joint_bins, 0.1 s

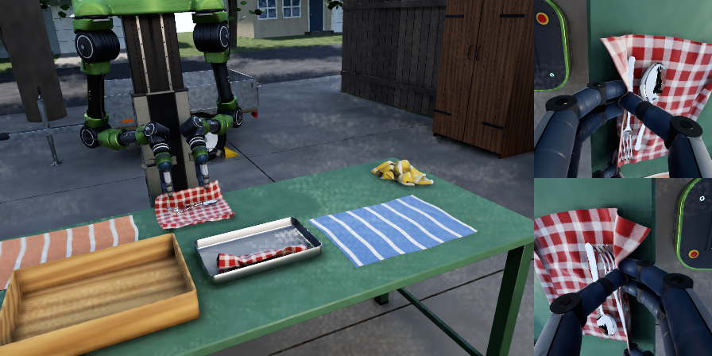R joints -40 -24 126 -37 -62 -133, 378 -77 59, 24 0 -97, -97 2 -24, 0, tips 0 -5 146, 12 4 147, -12 4 148. L joints -43 -22 125 -38 -64 -133, 380 60 61, 25 0 -97, 97 0 25, 0, tips 0 6 143, 12 -6 145, -12 -5 145. Torso joints 638. Base. Camera 1791 -231 673, -86 33 -39, 38 92 -5

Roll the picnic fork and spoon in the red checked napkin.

129 130 127 131 126 125 0 128 128 127 128 127 127 128 128 128 128 129 128 129 127 127 0 128 128 128 128 128 128 128 128 128 128 128 128 128
